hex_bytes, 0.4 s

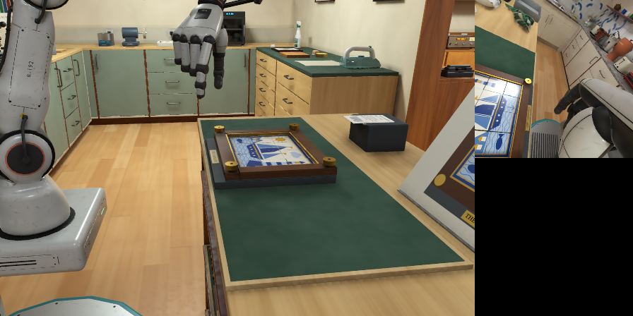R -67 170 941, 1 100 -1, -28 -1 -96, 67, tips 22 6 176, 21 127 178, 9 62 105, -14 57 94, -30 55 85. Base. Camera 346, 0 36 93, 100 -1 0

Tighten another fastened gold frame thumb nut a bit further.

55334A84E80B7F54BF80D800800800800800800800800800800800800800800800800800800
